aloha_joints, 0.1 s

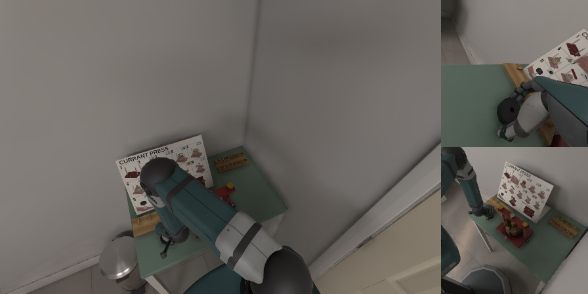R joints -28 78 107 -42 1, 457 232 16, 0 1 -100, 88 47 0, 67, tips 15 6 125, 24 88 126, 7 88 126. Torso joints 842. Base. Camera 14 143 1014, 64 -26 -72, -38 -93 0
[-0.494, 1.356, 1.874, -0.734, 0.010, 0.70, 0.015, 0.006, 0.125, 0.024, 0.088, 0.126, 0.007, 0.088, 0.126, 0.842, 0.000, 0.000, 0.000]

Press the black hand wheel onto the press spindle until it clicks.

[-0.495, 1.357, 1.872, -0.733, 0.011, 0.63, 0.015, 0.011, 0.125, 0.024, 0.083, 0.126, 0.006, 0.082, 0.126, 0.842, 0.000, 0.000, 0.000]
